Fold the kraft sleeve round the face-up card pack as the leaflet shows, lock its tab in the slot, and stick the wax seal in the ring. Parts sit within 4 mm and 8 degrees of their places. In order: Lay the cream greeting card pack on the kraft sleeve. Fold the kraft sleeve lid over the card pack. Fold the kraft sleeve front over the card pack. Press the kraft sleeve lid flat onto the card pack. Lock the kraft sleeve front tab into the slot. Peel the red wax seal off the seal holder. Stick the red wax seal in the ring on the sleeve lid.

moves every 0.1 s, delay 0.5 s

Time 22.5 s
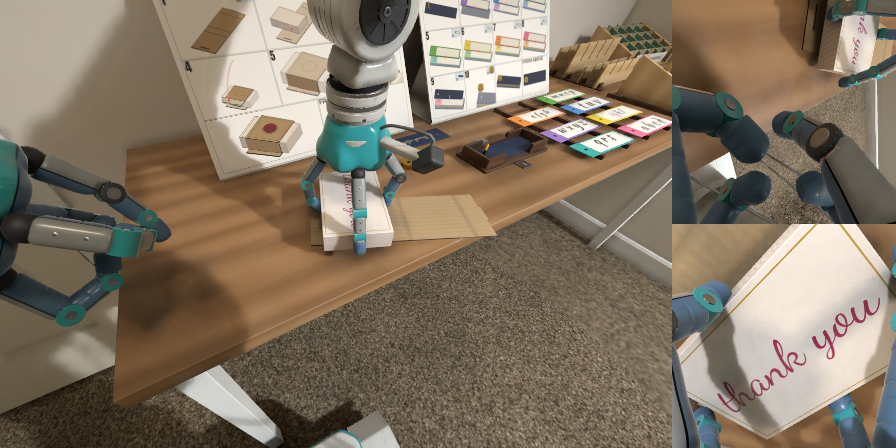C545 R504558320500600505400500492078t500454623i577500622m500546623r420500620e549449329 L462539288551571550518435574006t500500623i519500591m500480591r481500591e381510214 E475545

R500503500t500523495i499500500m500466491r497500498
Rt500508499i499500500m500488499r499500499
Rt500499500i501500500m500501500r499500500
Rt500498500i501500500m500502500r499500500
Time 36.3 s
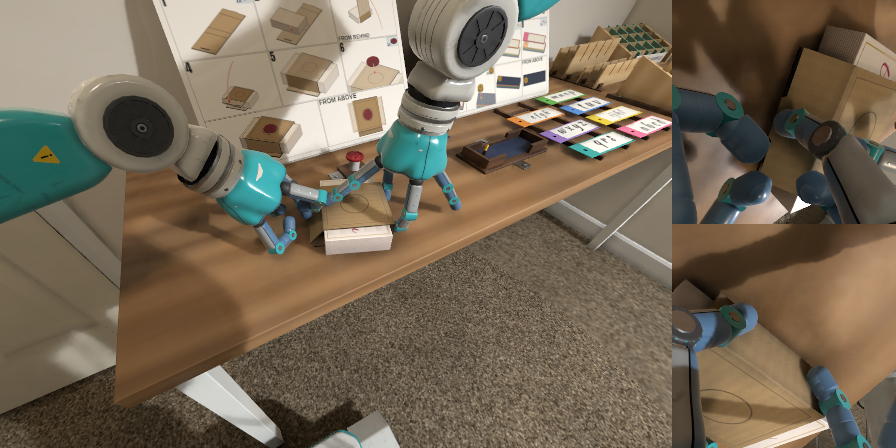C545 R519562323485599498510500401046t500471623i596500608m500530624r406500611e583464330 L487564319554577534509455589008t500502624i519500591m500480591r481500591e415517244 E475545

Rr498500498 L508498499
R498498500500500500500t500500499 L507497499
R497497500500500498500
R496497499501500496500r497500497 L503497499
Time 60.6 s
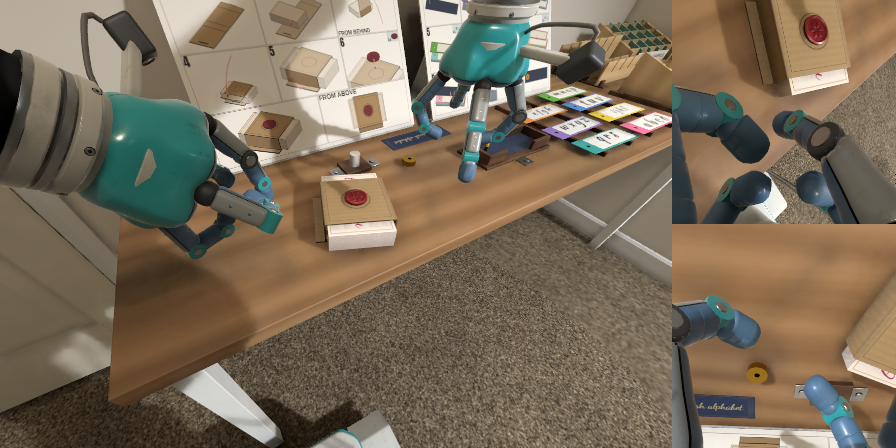C545 R538540331499600500403499524039t500474611i596500609m500527611r404500609e596444324 L482539299547571552548430553006t500500623i519500591m500480591r481500591e395510236 E475545

hold
hold
hold
hold
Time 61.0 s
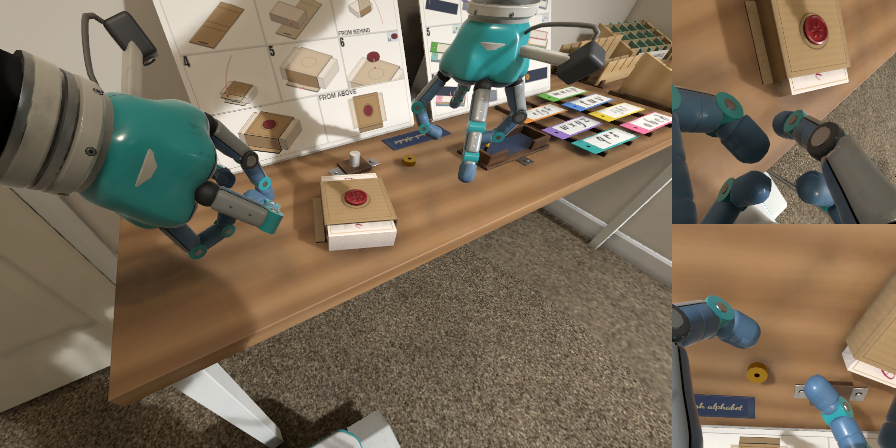C545 R538540331499600500403499524039t500474611i596500609m500527611r404500609e596444323 L482539299547571552548430553006t500500623i519500591m500480591r481500591e395510236 E475545

hold
hold
hold
hold
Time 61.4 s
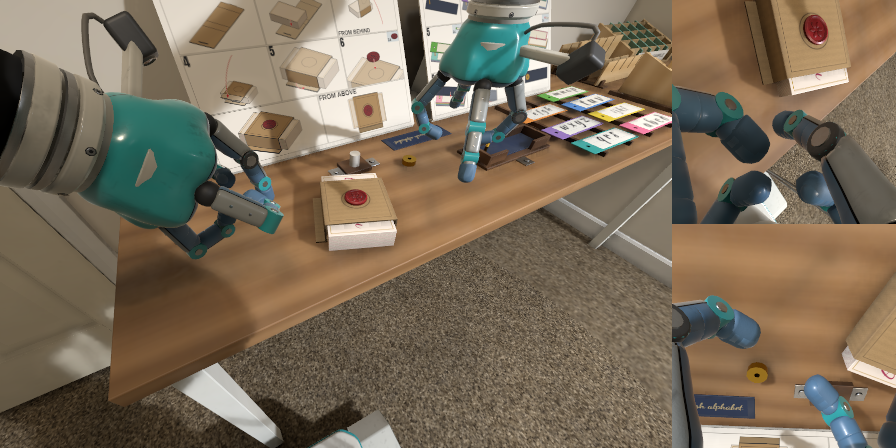C545 R538540331499600500403499524039t500474611i596500609m500527611r404500609e596444323 L482539299547571552548430553006t500500623i519500591m500480591r481500591e395510236 E475545

done
